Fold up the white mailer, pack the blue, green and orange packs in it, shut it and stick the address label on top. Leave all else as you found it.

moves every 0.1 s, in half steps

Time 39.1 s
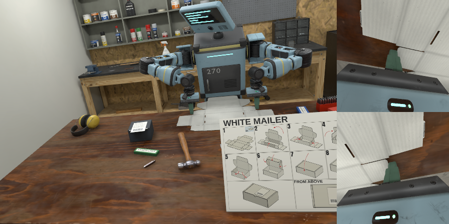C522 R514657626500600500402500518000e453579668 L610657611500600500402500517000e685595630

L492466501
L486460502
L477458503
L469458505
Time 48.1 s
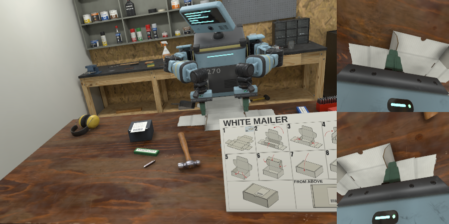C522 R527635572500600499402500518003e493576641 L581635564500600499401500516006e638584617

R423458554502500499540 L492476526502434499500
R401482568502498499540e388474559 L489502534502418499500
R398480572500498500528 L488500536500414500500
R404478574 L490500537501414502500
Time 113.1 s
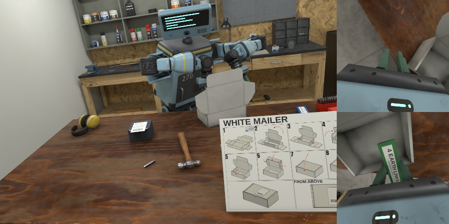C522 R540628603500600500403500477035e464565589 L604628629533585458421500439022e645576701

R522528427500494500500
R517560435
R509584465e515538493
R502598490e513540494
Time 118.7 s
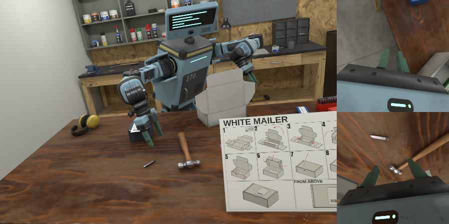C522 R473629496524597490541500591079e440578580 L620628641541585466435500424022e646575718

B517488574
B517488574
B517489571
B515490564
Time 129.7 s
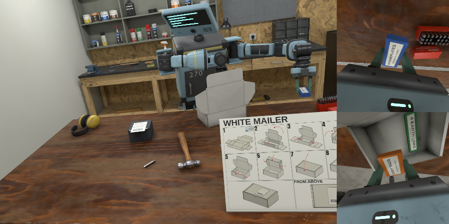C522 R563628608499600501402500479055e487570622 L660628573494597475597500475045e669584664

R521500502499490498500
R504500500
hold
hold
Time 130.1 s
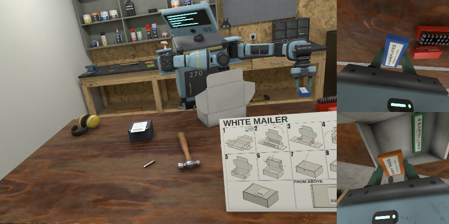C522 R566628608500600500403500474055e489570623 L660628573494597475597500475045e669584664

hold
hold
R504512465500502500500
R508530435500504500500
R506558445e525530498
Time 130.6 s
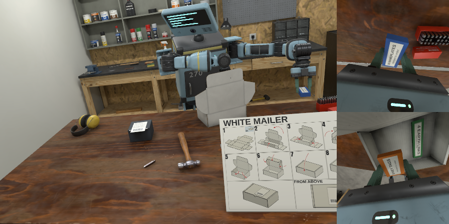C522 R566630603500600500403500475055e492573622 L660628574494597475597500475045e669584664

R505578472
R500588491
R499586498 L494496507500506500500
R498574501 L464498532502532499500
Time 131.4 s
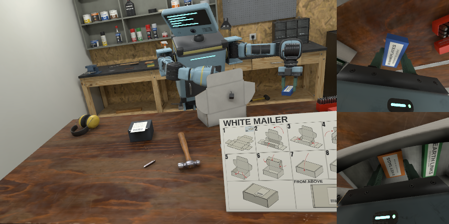C522 R567655598499600501403499476063e495586622 L643627587486598484571499430045e673585669

R500506500 L412496572506580495500e506494508
R500480500 L413494574506580493500e500494500
R500452500 L413496574503580492500
R500410500 L411496570501580493500
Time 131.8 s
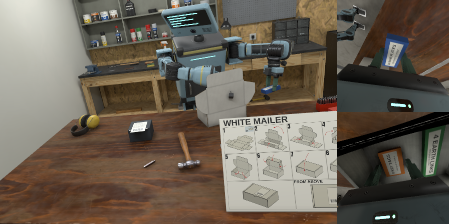C522 R567652598500600500403500476068e494584622 L625627603486599496520499402045e674584670

R497384499 L407498566501580493500
R479380498 L399498547500580491500
R452398495 L392500524499580492500
R413440491500504500500e418460502 L387502498499580492500e426492428
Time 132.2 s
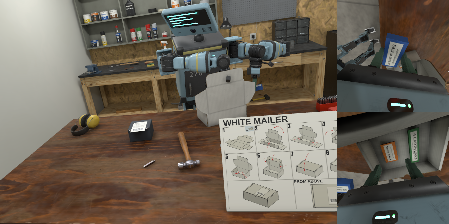C522 R562628597500600500403500477068e488571622 L604627613491600503462499408045e667585661

R384480490500508500500e391480505 L387504482497578493500e415490426
R369500491502510499500e380494510 L388502475495578494500
R369504491502510499500 L390504475494578496500
R371502490501512502500 L392502474492578497500
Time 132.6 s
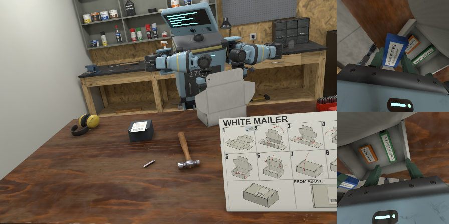C522 R536626595501600500401501483068e464569624 L580628608498600503417500444045e647583646

R377502489496508502460 L398508473492574497500
R412492476474488496460 L440530463495546498500
R450480461451468489460 L488556457
R473470453441460485460e417496546 L511580471
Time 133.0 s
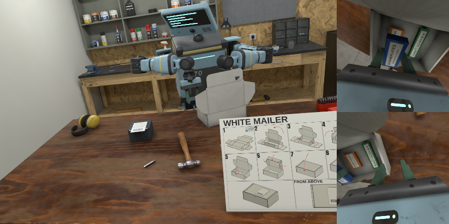C522 R516624589506598482403501475035e443570631 L566634601500600500403500477045e633586639

R476470451438458479465 L509592490
R472472451440458474500 L502582499
R470470452442460469500 L500558500
R474474457451464469500 L500534500
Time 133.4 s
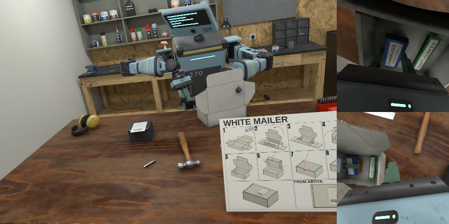C522 R511617579533579448416501446000e424575644 L567650599500600501403500476046e633594640

R479478463458468470500 L502528499498500501512
R484486470471476478500 L502526499497500499500
R488490479482486484500 L502514499
R496492491491494491500 L500478500
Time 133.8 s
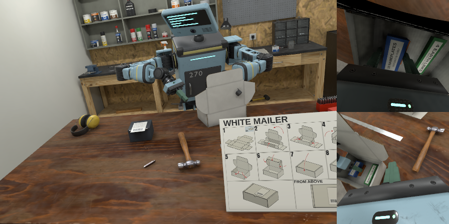C522 R508614573555559441427500432000e415581653 L567653599500600501403500476058e633595640

L503450501
R500498500500500500500 L502414499
L501388502498500501460
R500500500 L495376513490500498460
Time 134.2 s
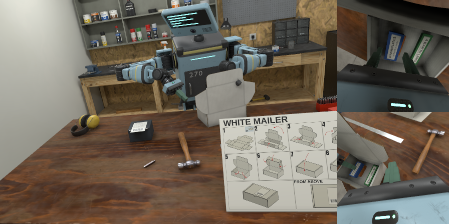C522 R507614573557557441428500431000e415581653 L568636599500600499403499476051e634587640

L492378526482500495460
L489382540480500494464
L490388542478500495500e503420512
L494394507478500495500e494406516
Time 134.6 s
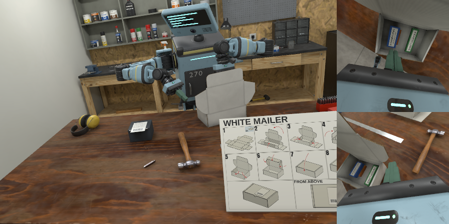C522 R507614573556557441428500431000e415581653 L566611606504599484403500476000e635572641

L498394461478500495500e482414514
L502398431478500495500e471436509
L503404424480500494500e468450508
L505412428481500496500
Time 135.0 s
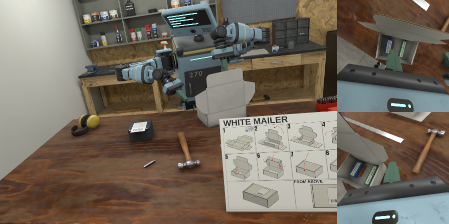C522 R507614573556557441428500431000e415582653 L566589595508595469403500476000e630556643

L504426439481500497500
L504450455486500498500
L502466471490500498500
L501486487
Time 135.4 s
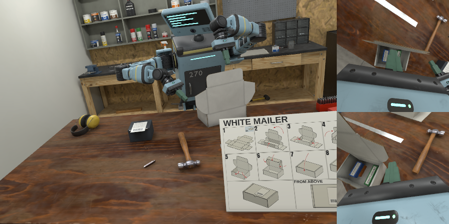C522 R507614573556557441427500431000e415581653 L567577585510591460403500476000e625551644

L500496496
hold
hold
hold
L502522479500498500500
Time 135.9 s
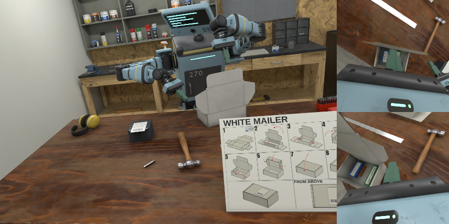C522 R507614573556557441428500431000e415581653 L567577584510591459403500476000e624551644

L503542463
L502544471
L500528491
L498514510
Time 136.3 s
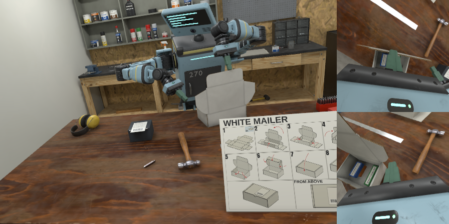C522 R507614573556558441427500431000e415581653 L567584579510591459403500475000e624555643

L496508519
L495510524
L494512527
L493514534502498499500
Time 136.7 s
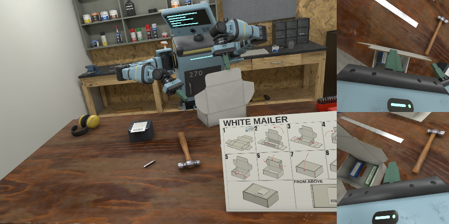C522 R507614573556557441428500431000e415581653 L566584585510590458403499475000e626554643

L491516539
L490522542
L491528539
L490540537
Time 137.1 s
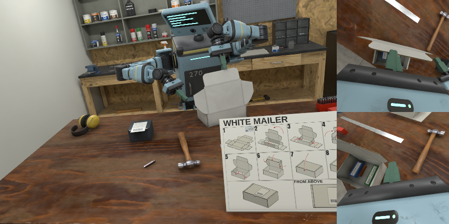C522 R507613573556557441428500431000e415581653 L563586594511590458403499475000e628554644

L491552535
L493568527
L495572518
L498568510
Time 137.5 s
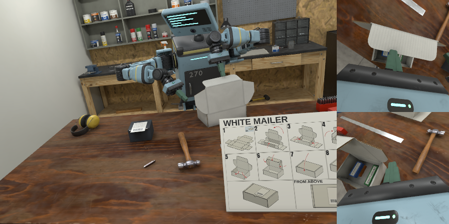C522 R508614573556558441428500431000e415581653 L562599599511590459403500474000e629559643

L499564503
L502560490
L504552485
L503532488
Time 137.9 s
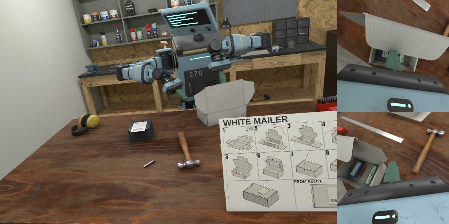C522 R507614573556557441427500431000e415581653 L562610598511591459403500475000e631565641

L501508497
L497476512
L501454526498502501500
L542466530487514499500
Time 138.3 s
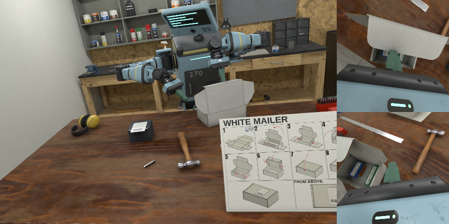C522 R507614573556557441428500431000e415581653 L563604601510590457403499476000e631563642

L589494528476524500500
L615510528470530500500
R507500497 L616510525468530501500e645532589
R512506477500498500500 L608516511467532499500e637540605
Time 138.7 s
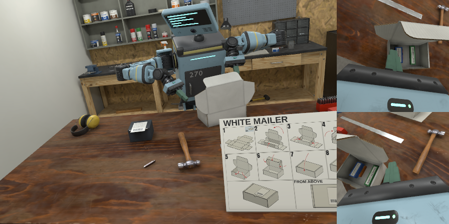C522 R508614572557557441428500431000e415581653 L586606607498578437400496499000e659567656

R520514456500496500500 L602524492467532499500
R526516445 L590534462467532499500
R525518447 L579546436471530500500
R513506466e523496477 L558544415476522500500
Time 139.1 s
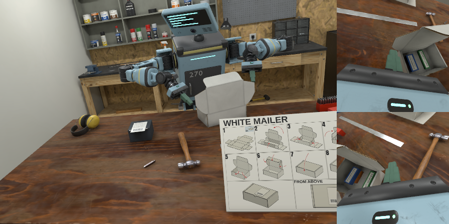C522 R513617561558558442429500430000e422582645 L604613597482562424402499522000e679579678

R504502489 L539536410482514499500
R512500503 L505520437
R527502507 L477506469498502501500
R529500507 L468498488
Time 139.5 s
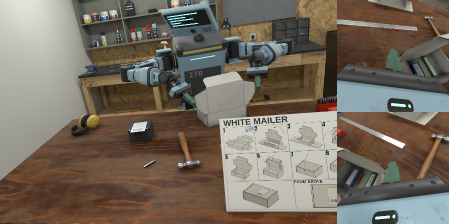C522 R517617562558557442429500430000e424582643 L604617586478557421404500527000e678584677

R522500505 L476500495
R512500503 L488500497
hold
L497500499
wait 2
R503500501 L495500498
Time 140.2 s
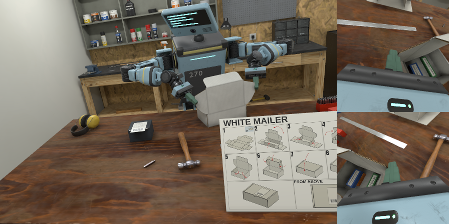C522 R519617562557557442429500430000e426582642 L602617586478557421404500526000e677584674

R505500502 L493500499
L493500499
hold
L493500499
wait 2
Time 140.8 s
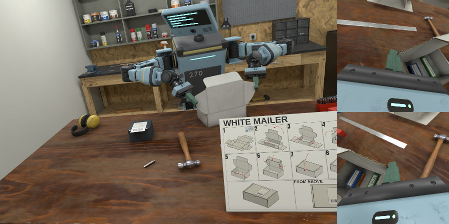C522 R520617563557558441429500430000e426582641 L602617585479558421403500526000e677584674

R504500505 L491500504
R505500511 L490500507
R505500515 L488500512
R504502520 L486502517
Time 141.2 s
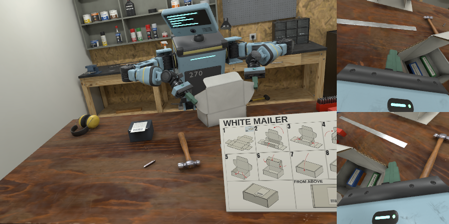C522 R519617564557558441428500430000e425582642 L601617587479558421403501526000e677584674

R503502527 L484502523
R501504532 L482504528e501496502
R504506538 L476506530
R507508541 L472508535
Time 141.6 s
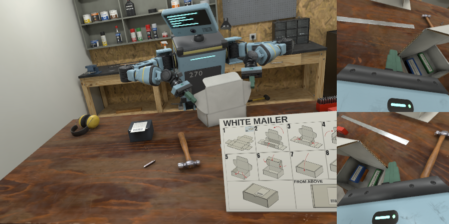C522 R519617571557557441429500430000e422582645 L598617594479557421403500526000e677584675

R513510544 L464510533
R520512546 L458510529
R529512542 L453510521
R540510535 L448508512
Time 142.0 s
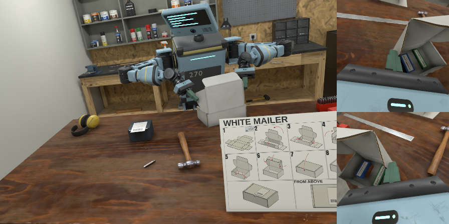C522 R523619580558557441429500430000e421584646 L590619599478557421404500526000e675585671

R546508525e524498476 L448506501
R547506516 L452504495
R538504507 L465504489
R523502498 L482502488
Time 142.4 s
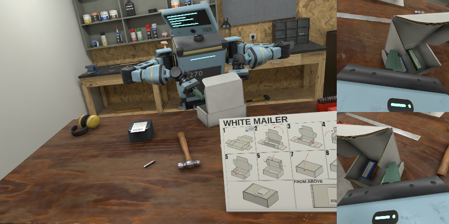C522 R531619584558557442429500430000e426584641 L582619598478557421404500526000e668586663

R483496481 L524494489
R448490466504500500500 L563490494503500501500
R440488463522506499500 L571488497518496512500
R452486471540510497500e495488504 L558488498534492522500e532470547
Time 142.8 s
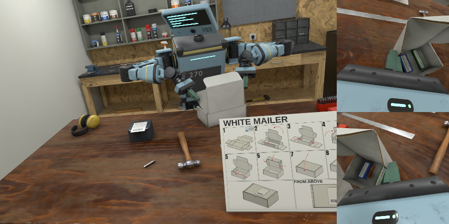C522 R522617577556563446427508432000e423582644 L593617597477563426403492524000e674584670

R458486475549510496500e508504492 L551488497543488527500e523476536
R477494477563512494500e530504474 L533492490552486534500e505506506
R504498481580516493500 L504496479567482542500e483522472
R528496485587518494500 L486500473573482546500e465518450
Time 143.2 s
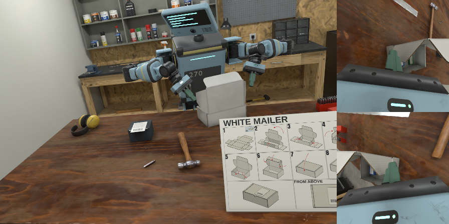C522 R519616572555581478421540453000e430581638 L597616594464581453408460502000e675584672

R531496486581518495500 L480500474571484545500e463510451
R527496488575516495500 L482502480564484541500
R527498492553512496500 L477500482546488530500
R534498498525506498500 L469498483
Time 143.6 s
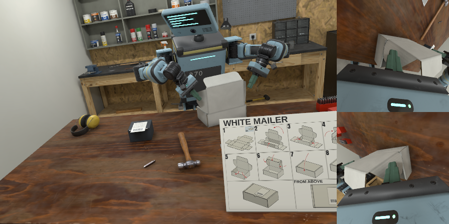C522 R526615570556582510419557485000e448580627 L593616589445582482422443474000e667586662

R533502505 L467500490
R528500509 L470500496500500500500
R524500509 L475500498
R525502511 L474500496
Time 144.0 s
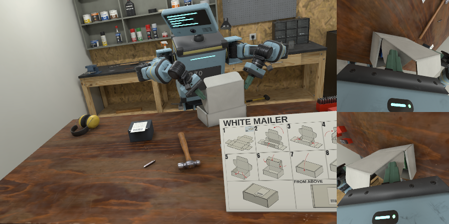C522 R531615572556582511419557486000e452580626 L587616588445582482422443474000e664586658

R519502513 L478502501
R511504519 L483504510
R508508527 L483508521
R505512535 L483512530
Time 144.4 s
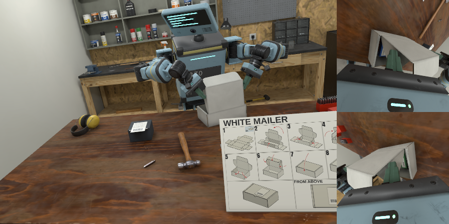C522 R531616575556582510419557486000e450580627 L585616591446582481422443474000e664586658

R505518540 L481518535
R503524542 L480524538
R504532544 L480530538
R503538542 L481538537
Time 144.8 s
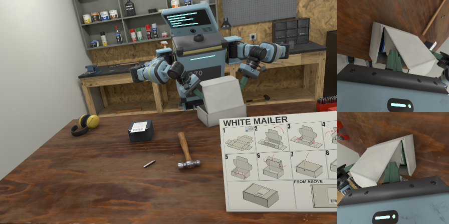C522 R530619584556582509419557485000e443582630 L583619599446582481422443474000e667588661

R502544539 L482544534
R504546533 L484548529
R506546528 L484546523e505512506
R506544524 L486544517
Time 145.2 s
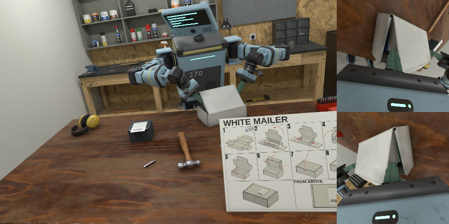C522 R528627590556582510419557485000e437586633 L581628605446582482422443474000e669590664

R505540517 L488540512
R506538513e495508504 L489538509
R507528510e500504500 L490526507
L490514502
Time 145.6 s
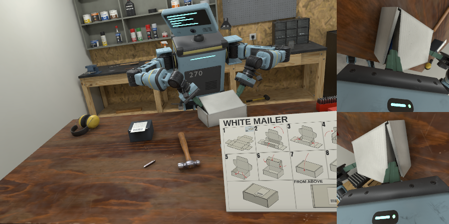C522 R528633592556582510419557485000e435588634 L580633607446582482422443473000e670593665

hold
L493502499
hold
hold
R495500498 L505500502
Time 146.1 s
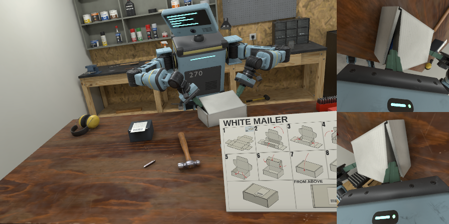C522 R528633593556582511419557485000e435588634 L580634608446582482422443473000e670593665

R478498495 L524498505
R466484513497500499500 L535478489
R467464548496500500500 L534448459500502500500
R471450572493500499500 L528426435500504500500
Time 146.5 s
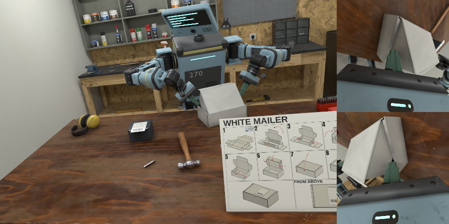C522 R522629596556582510420557484000e429587638 L586628604445582482422442474000e672591667

R472450580493498499500 L526424430500504500500
R477450580493498499500 L501436434500504500500
R485448579493498499500e458474547 L462456445499504498500e448472447
R512456567493500499500 L424480457499504498500e437480443
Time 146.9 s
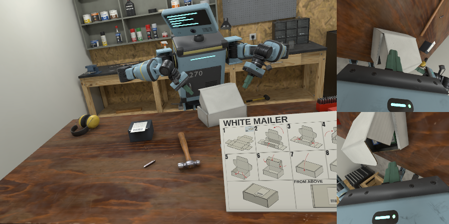C522 R518618613557582505420557480000e418582649 L586615590445582484421443477000e663586658

R552466547495500498500 L402496467e432490445
R582480531495498498500 L396508474500502500500e429498448
R595482521493498499500 L397508476498504501500e423496451
R590486519493498499500 L419522501e452504471
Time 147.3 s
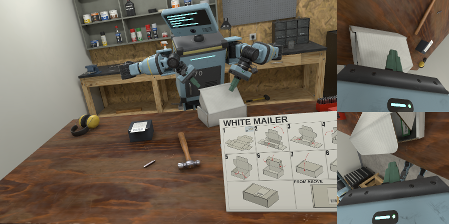C522 R532613622558581501421557477000e426578642 L564615584445582486421443479000e648584646

R577486516495500498500 L452536539
R560490513497500497500 L479546555
R541494508 L492542545
R521498504 L495528524
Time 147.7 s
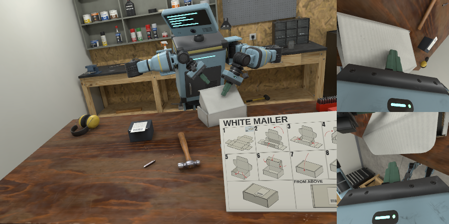C522 R546610625559581499422557475000e436575634 L557623592444582485421442480000e649588647

L498516510
R500500500498500501500
hold
R500500500
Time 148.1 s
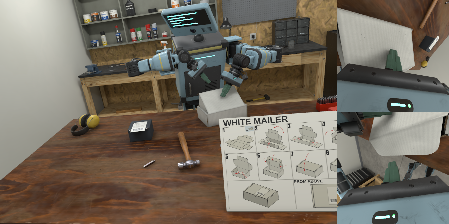C522 R546610625559581498422557474000e437574634 L557625594444582485421442479000e649588647

hold
L500502500
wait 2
R502516490 L501498497
R506542475500504500500 L502494495
R509554470 L501492493
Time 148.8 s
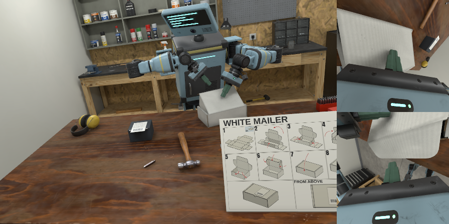C522 R547614622559581498421557475000e438577633 L557624593444582485421443479000e649588647

R506546475e506518495
R504538479
R504532479
R504528474500502500500
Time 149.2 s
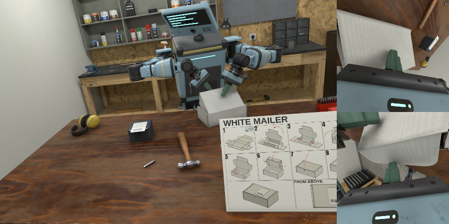C522 R548623618559581498421557476000e439581632 L557623593444582485421443480000e649588647

R505518472
R508508464
R509502457
R507498462
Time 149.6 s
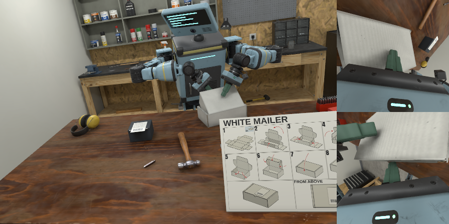C522 R550626611559581498421557476000e442583630 L557623592444582485421442480000e649588647

R504498479
R500506500 L498510505
R495516518 L497522512
R494524525 L497530517
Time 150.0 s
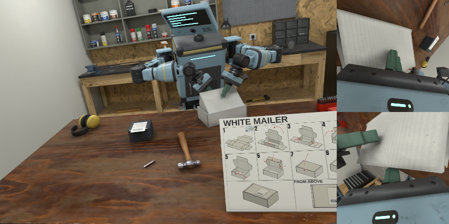C522 R550627610559581498421557476000e442584630 L557625594444582485421442480000e649588647

R495526522 L496534515
R492518532e484500507 L497528512
R488506551e479492512 L499520507
R468488560e460488524 L498520505
